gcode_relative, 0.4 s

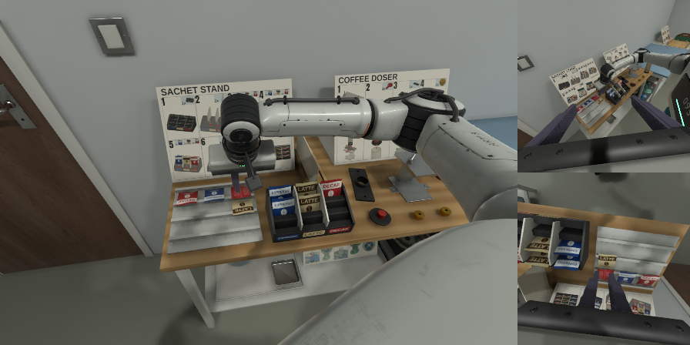R 499 -231 129, 29 -14 -95, 42 91 -1, 22. L 333 83 462, 34 -78 -53, -90 -44 7, 128. Base. Camera 139 -44 570, 60 -39 -70, -54 -84 0

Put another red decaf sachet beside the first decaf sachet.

T1 G91 G1 X40.1 Y63.4 Z-19.1 A-20.2 B2.7 C35.6 S22.3
